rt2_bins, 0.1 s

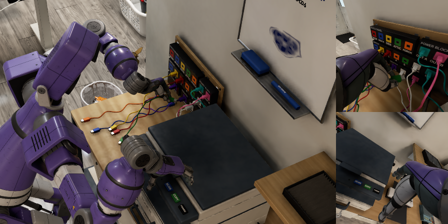R 340 -481 459, 0 0 -100, 100 0 0, 96, tips 15 -12 123, 21 106 124, 4 106 125, -13 107 122. L 588 85 214, 48 -29 -83, -52 -85 0, 2, tips 16 -35 124, 17 -59 126, 6 -45 62, -10 -44 56. Base. Camera -61 -1308 1675, 30 64 -71, 92 -38 4

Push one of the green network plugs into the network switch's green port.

0 128 128 128 128 128 128 0 128 128 128 128 128 128 128 128 128 128 128 128 137 133 123 127 126 151 255 128 128 128 128 128 128 128 128 128 128 128 128 128 128 128
